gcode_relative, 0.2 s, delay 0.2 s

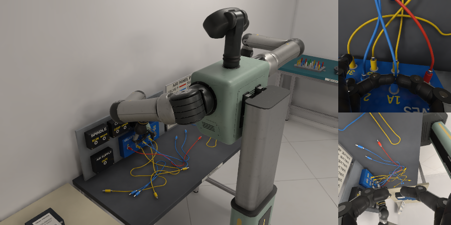R 343 -495 334, 8 57 -82, -99 14 0, 16, tips 0 -18 129, 23 101 130, 0 16 131, -23 102 129. L 589 8 107, 24 -3 -97, -2 100 -3, 1, tips 0 11 129, 23 -77 146, 0 -7 131, -23 -78 145. Base. Camera -526 971 1077, 60 -65 -47, -74 -67 -2

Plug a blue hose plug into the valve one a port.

T1 G91 G1 X0.3 Y0.1 Z0.0
T2 G91 G1 X-3.5 Y-0.4 Z-0.8 A-0.2 B0.0 C0.2 S0.0
M100 (base) 0.3 0.0 0.0
